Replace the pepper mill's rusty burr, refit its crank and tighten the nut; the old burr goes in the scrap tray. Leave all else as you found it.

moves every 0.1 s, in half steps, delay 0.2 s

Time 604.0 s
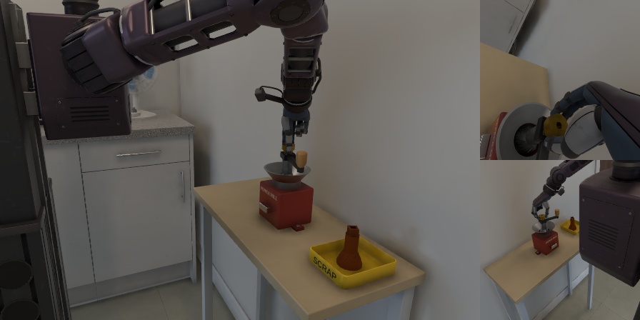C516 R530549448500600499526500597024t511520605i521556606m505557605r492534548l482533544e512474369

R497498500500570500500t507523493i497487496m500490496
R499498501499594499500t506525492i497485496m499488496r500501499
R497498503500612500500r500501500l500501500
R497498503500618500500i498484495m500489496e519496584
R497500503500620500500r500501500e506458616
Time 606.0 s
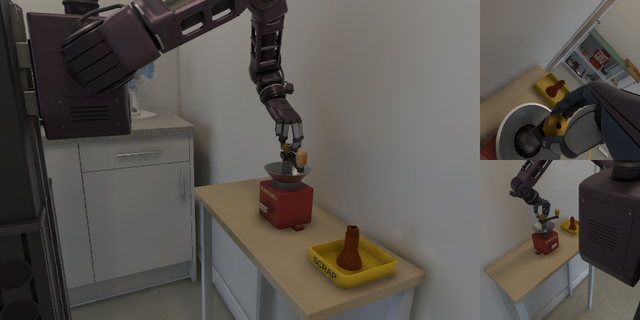C516 R530549448501600500557499418026t513518605i521557606m505558605r492536547l482535543e507463417

R494500500499384501500t499493499i500510499m500509499r500499503l500500502e520494415
R496498502500384500500t500496500i499507500m500506500l500499503e530516392
R497498503500384500500m500502500r500498504e535546368
R497500503501384501500t500501500i499500500r500499504l501498504e534576348
R499500501500384500500r500499504e523592349
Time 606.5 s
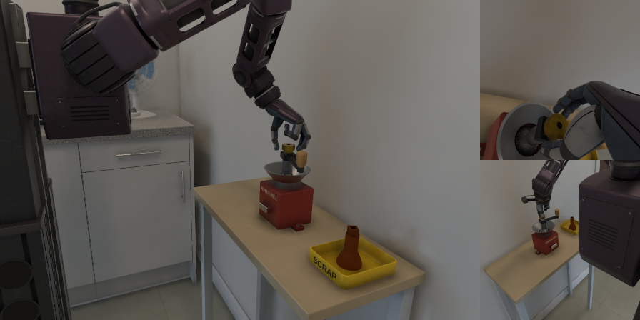C516 R529549449499600500600501505041t512512605i520566606m505566605r492535550l482534545e512464394

R501498499501384499500r500500504l500500502e504584369
R501500499501388499500r500500502l500500501
R500500500501404499500l500500502
R500498503501424501500l500500501
R502498504501434501500l500500501e498500493
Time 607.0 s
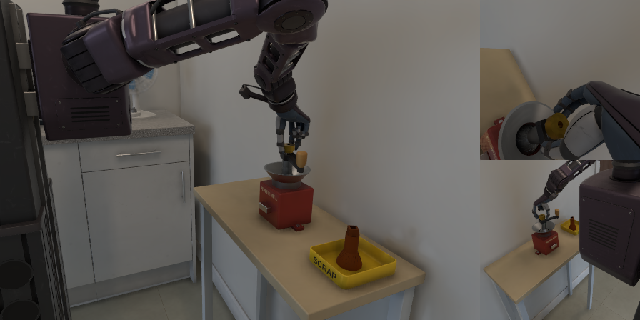C516 R529550448500600499550501586039t512513605i520565605m505565605r492534555l482533549e513478367

R503498503501436499500
R500500500501430499500
R499500499500428500500
R496500502500420500500
R497500503500404500500
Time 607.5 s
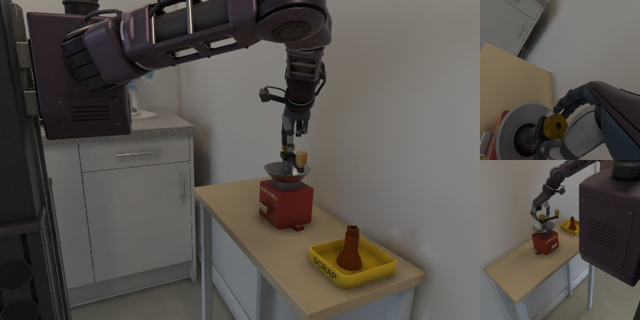C516 R530549448500600500493500600039t512513604i520565605m505565605r492534555l482533550e515485366

R497498503500390500500e525540565
R497498503500384500500
R496498502500396500500e517510585
R496500502500438500500
hold
